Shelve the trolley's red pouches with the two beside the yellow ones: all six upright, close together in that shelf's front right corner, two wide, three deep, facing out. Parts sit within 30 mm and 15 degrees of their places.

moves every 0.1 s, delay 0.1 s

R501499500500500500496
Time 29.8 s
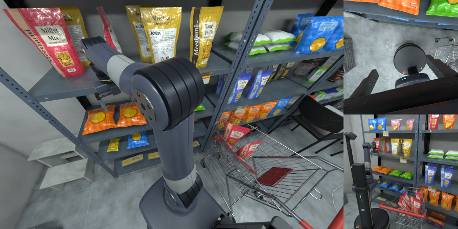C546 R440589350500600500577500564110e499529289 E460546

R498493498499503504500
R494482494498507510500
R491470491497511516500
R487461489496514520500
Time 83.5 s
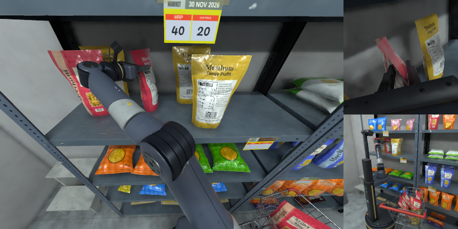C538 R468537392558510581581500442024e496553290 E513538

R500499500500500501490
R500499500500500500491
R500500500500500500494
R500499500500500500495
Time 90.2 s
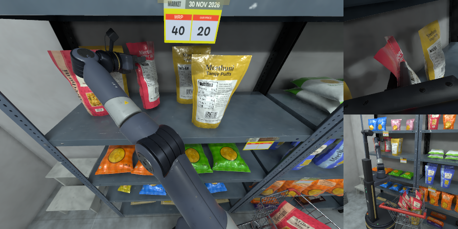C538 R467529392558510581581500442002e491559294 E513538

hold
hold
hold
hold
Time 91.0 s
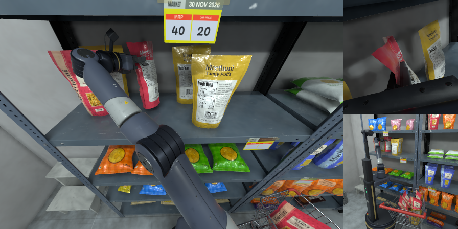C538 R467529393558510581581500442002e491559294 E513538

hold
hold
hold
hold
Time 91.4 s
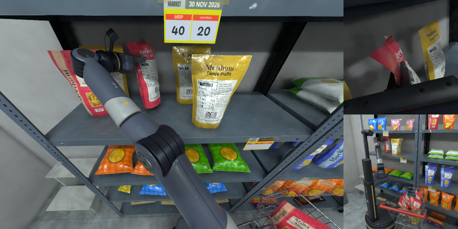C538 R467529393558510581581500442002e491559294 E513538

hold
hold
hold
hold
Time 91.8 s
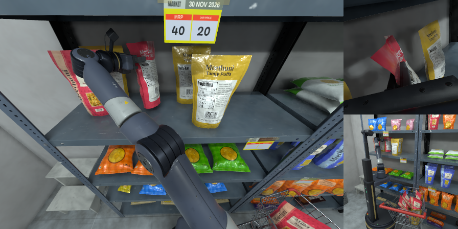C538 R467529392558510581581500442002e491559294 E513538

hold
hold
hold
hold
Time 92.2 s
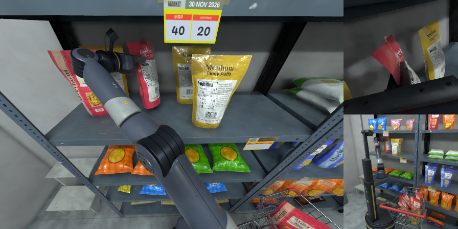C538 R467529393558510581581500442002e491559294 E513538

hold
hold
hold
hold
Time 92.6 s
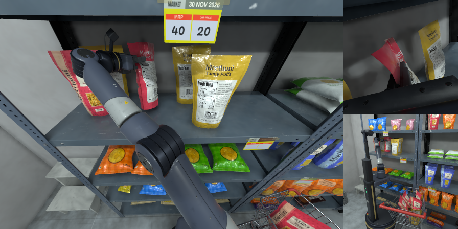C538 R467529392558510581581500442002e491559294 E513538

hold
hold
hold
hold
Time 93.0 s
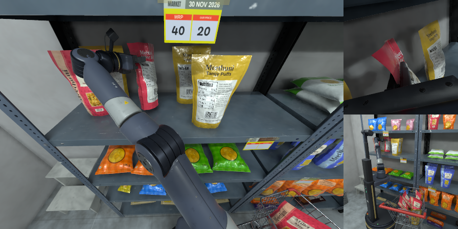C538 R467529393558510581581500442002e491559294 E513538

hold
hold
hold
hold
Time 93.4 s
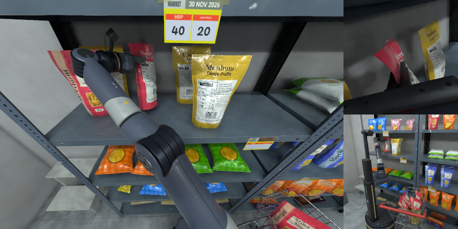C538 R467529393558510581581500442002e491559294 E513538

hold
hold
hold
R501498497
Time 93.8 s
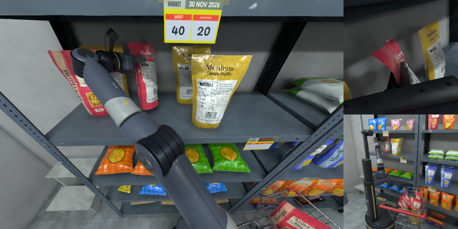C538 R467529393558510581581500442002e491559294 E513538

R501498495
R501498491
R500499487
R499499481500499500500
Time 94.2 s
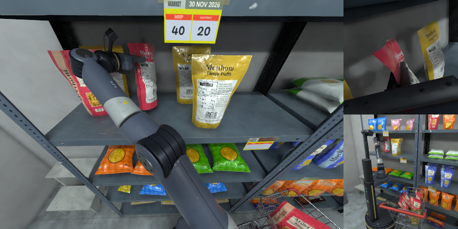C538 R467529390558510581581500442002e493556291 E513538

R498498474
R498498466500498500500
R497499461500498500500
R496498455500498500500
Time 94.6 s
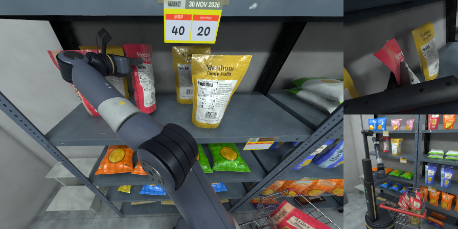C538 R465529380556510582583499444002e497548283 E513538

R495498451500498500500
R497497447500497501500
R502496445500497501500
R513495445500497500500
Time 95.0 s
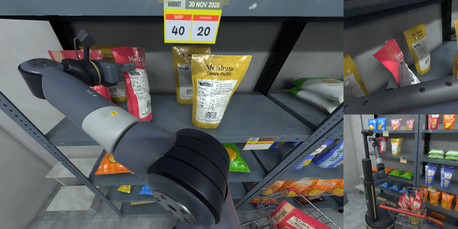C538 R463529360553510584585500447002e505539270 E513538

R523495447500496500500
R531497449500496500500
R536502451500498500500
R541509455
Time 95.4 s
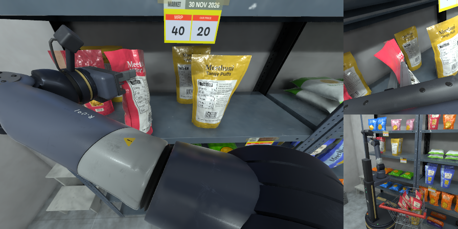C538 R472528333546510588588500453002e528530254 E513538

R546515460
R553518467499502500500
R558517476499504500500
R562514484500505501500
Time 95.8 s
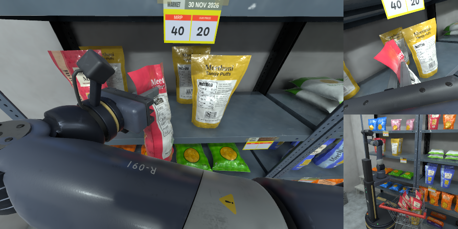C538 R489533318547510588588500453002e545530249 E513538

R565510491500507501500
R568505496500509500500
R568500499500511500500
R567495502500513500500
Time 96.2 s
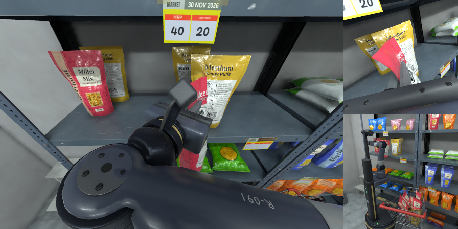C538 R517538313554510583584501445002e567534243 E513538

R565490505500514500500
R564486510500514500500
R562484515500514500500
R557483519500512499500
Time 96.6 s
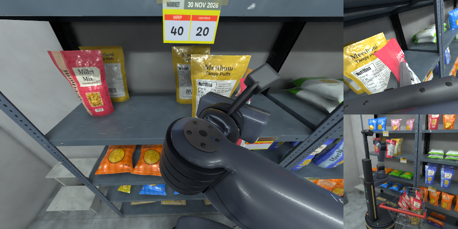C538 R546535316569511571572501430002e575539228 E513538

R554483521500510499500
R553485524500508499500
R553487527500506499500
R555489528
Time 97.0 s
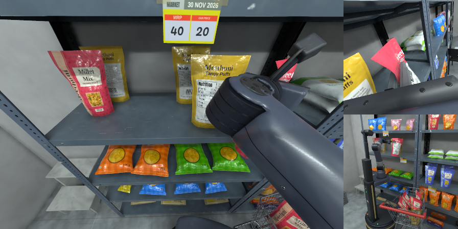C538 R573528326580511558559500419002e551538214 E513538

R557491528
R556495532500495500500
R552498538500490500500
R542499543500487499500
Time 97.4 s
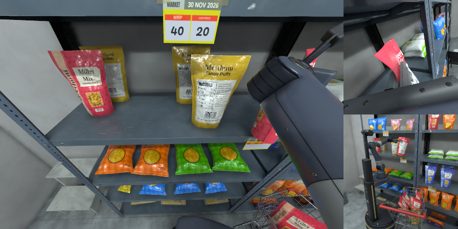C538 R594526337580511559560500420002e537535219 E513538

R531499545501484499500
R519497540501484500500
R508494532501485499500
R499493524501487499500
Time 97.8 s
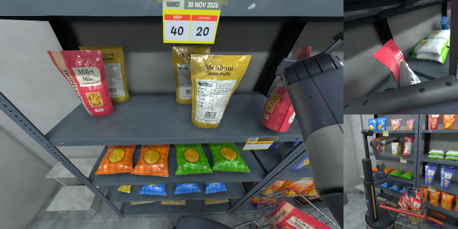C538 R608527356563512576577500436002e534531237 E513538

R495493520501488499500
R493494517501488500500
R491494516501488500500
R489495515500487500500
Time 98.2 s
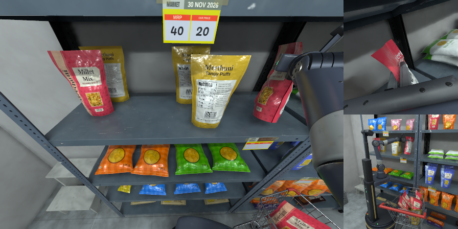C538 R606525364550511586586501449002e536530240 E513538

R488494514500486499500
R486495513501484499500
R484497512501482500500
R482499512500478500500
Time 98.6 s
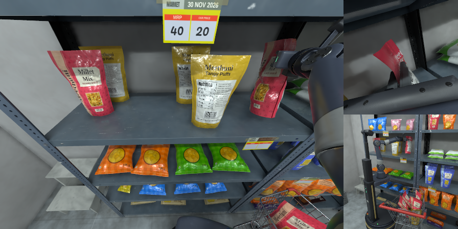C538 R601523371529511595596500471002e538530246 E513538

R481500511500474500500
R483502507501473500500
R484503504501473500500
R486504501501474500500
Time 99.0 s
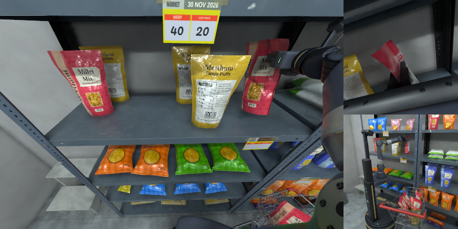C538 R593524375492511599600500508002e545530254 E513538

R488505499501476500500
R490505498500479500500
R492504499500482500500
R494503499500486501500
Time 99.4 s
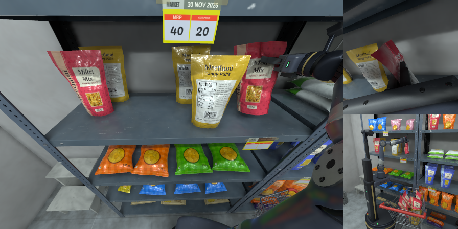C538 R588526375460510591591499541002e554531263 E513538

R495502498501489501500
R496501498501492501500
R497500499500494501500
R498500499500497500500
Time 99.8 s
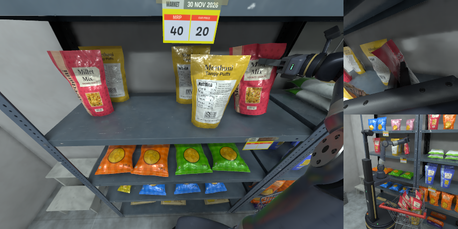C538 R586527375446509584584500554002e558533267 E513538

hold
hold
hold
hold
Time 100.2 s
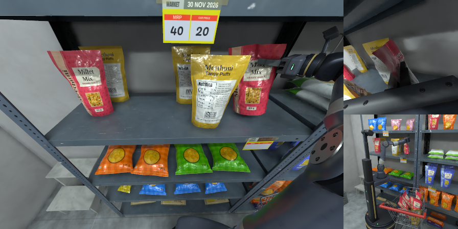C538 R586528375445509583583500555002e558533267 E513538

hold
hold
R499499499
hold
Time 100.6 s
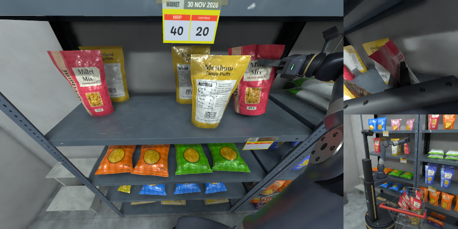C538 R586528375445509583583500555002e558533267 E513538

R499498499
hold
hold
hold
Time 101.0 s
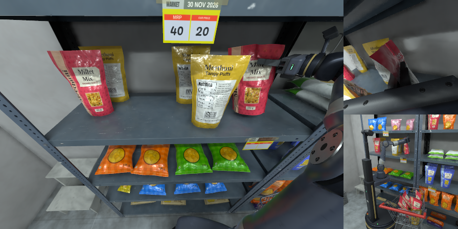C538 R585527375445509583583500555002e558533267 E513538

hold
R498499498
R495499498501499501500 B502498499
R491499497 B504496497
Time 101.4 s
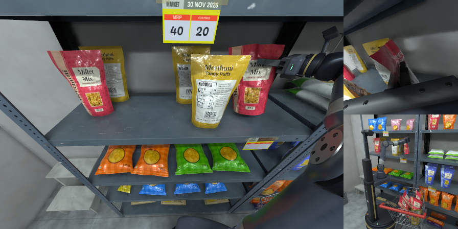C538 R585528375445509583583500555002e558533267 E513538

R489499497500499500500 B506494495
R485498496500499500500 B507493493
R483499495500498500500 B508492492
R481499494500498500500 B509491491
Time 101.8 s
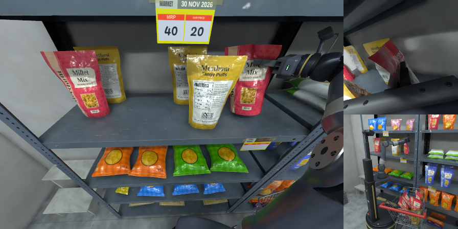C537 R586530374443509582582500557002e562534264 E513538

R479499494500498500500 B510489491
R478499494500498500500 B511489490
R479499493500498500500 B511489490
R479499493500498500500 B510490491
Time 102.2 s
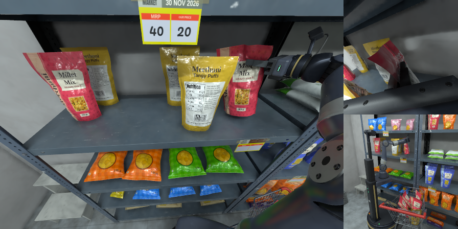C538 R574528371441509580580500560002e554531259 E513538

R481499493500498500500 B509491492
R482498494501498500500 B508491492
R485498495 B507492493
R489499495500499500500 B506494494
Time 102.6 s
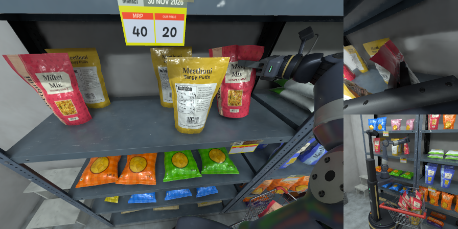C538 R565533369438509578578500562002e550535255 E513538

R492499497500499500500 B504496496
R496499498
hold
hold
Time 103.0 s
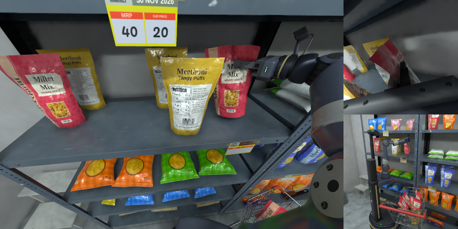C538 R560527362436509577577500564002e548529248 E513538

hold
hold
hold
hold
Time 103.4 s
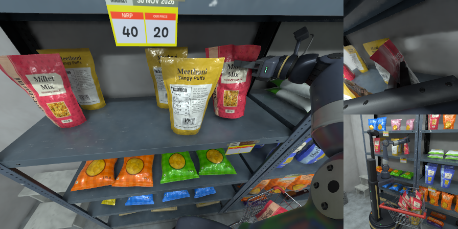C538 R560527362436509577577500564002e548529248 E513538

hold
hold
hold
hold
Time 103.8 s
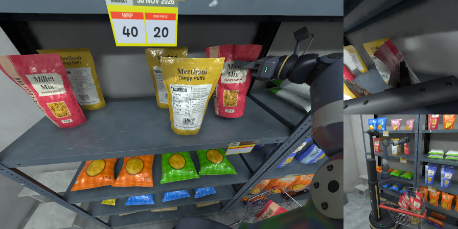C538 R560527362436509577577500564002e548529248 E513538

hold
hold
hold
hold
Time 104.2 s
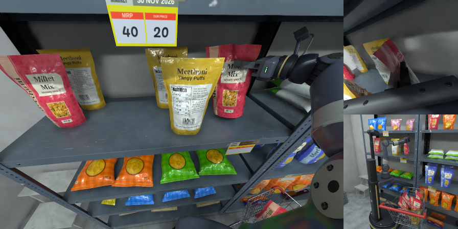C538 R560527362436509577577500564002e548529248 E513538

hold
hold
hold
hold
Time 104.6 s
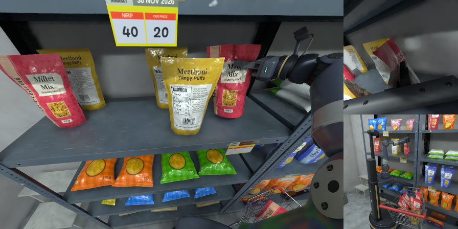C538 R560527362436509577577500564002e548529248 E513538

hold
hold
hold
hold
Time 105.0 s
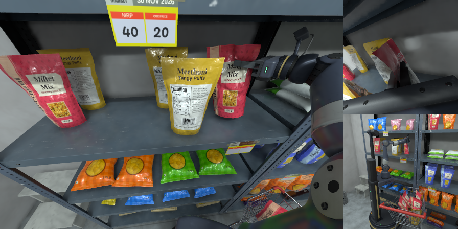C538 R560527362436509577577500564002e548529248 E513538

hold
hold
R499498500
R498497502500499500500
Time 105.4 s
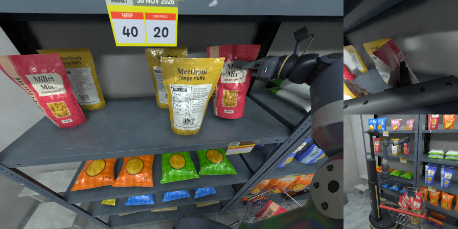C538 R560527362436509577577500564002e548529248 E513538

R497495504500498500500
R496493506501498500500
R493492509501496501500
R490494513500494501500
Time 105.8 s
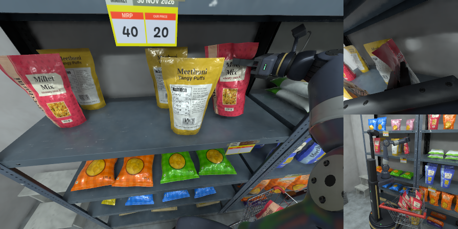C538 R559525364435509575576500565002e549529250 E513538

R487496516500492500500
R483498518501491500500
R481499519501489501500
R479499520501488501500
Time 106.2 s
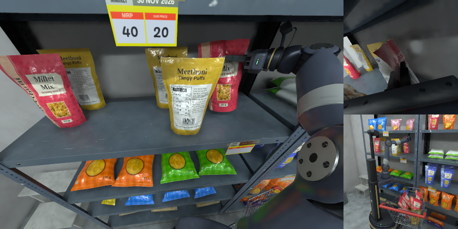C538 R551524372425509566566500575002e555532262 E513538

R477499518500487500500
R476499513500486500500
R477499507501485501500
R479499501501486501500
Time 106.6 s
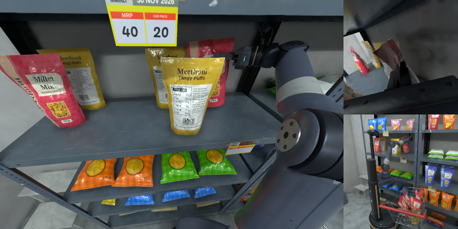C538 R542524379415510552552500585002e558535272 E513538

R481499498500488500500
R483499498500489500500
R485500499500490501500
R489500499500492501500
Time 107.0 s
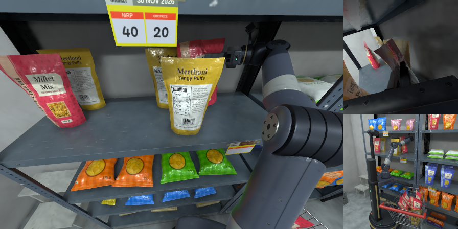C538 R533525379407510534534500594002e559539282 E513538

R491499498500494500500
R493498498501496500500
R495499498501497501500
R497498498500497501500
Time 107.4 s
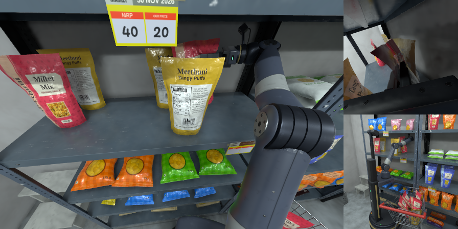C538 R529525379404510525525500597002e560542287 E513538

R498498498
hold
hold
hold
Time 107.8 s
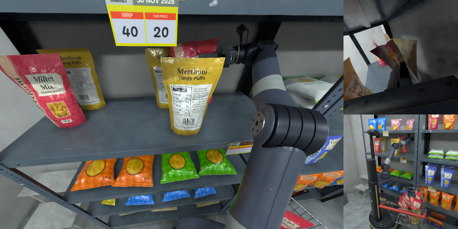C538 R528525379403509523523500597002e560543288 E513538

hold
R501498498
R502498497
hold
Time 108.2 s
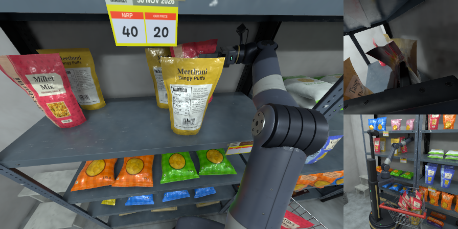C538 R528525379403509523523500597002e560543288 E513538

hold
hold
hold
hold
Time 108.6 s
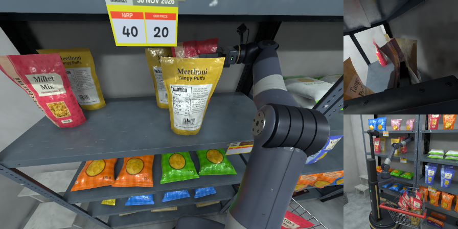C538 R528525379403509522523500597002e560543288 E513538

hold
R500501498
R500504498
R501504498
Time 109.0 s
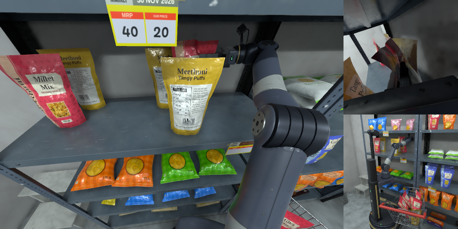C538 R528526379403509523523500597002e560543288 E513538

R501503498
R500504498
R500504499
R500504499
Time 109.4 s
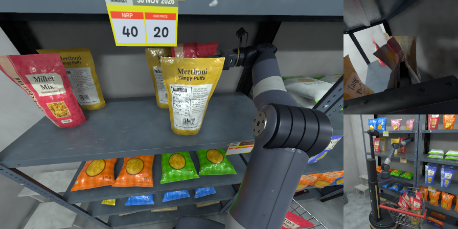C538 R528528379403509523523500597002e559542287 E513538

R501504498
R500504498
R500504498
R500504498
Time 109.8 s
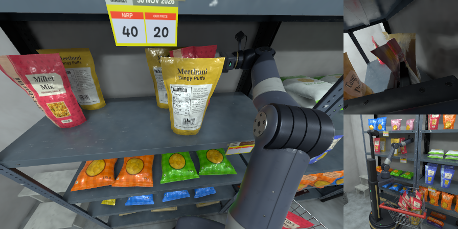C538 R528531379403509523523500597002e559542287 E513538

R501504498
R501504499
R501504499
R500505498
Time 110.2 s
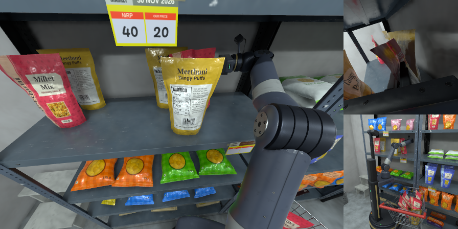C538 R528533379403509523523500597002e559541286 E513538

R500497498
hold
hold
hold
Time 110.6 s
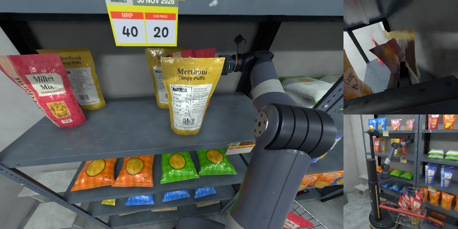C538 R528533379403509523523500597002e559541286 E513538

hold
hold
hold
hold
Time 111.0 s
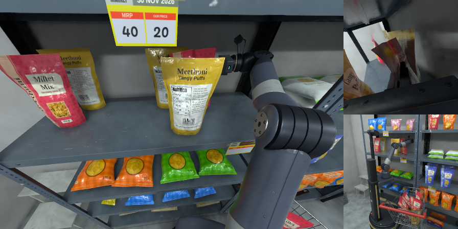C538 R528533379403509523523500597002e559541286 E513538

hold
hold
hold
hold
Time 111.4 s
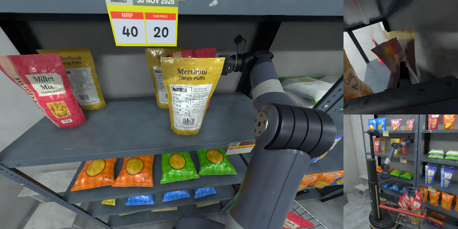C538 R528533379403509523523500597002e559542286 E513538

hold
hold
hold
hold
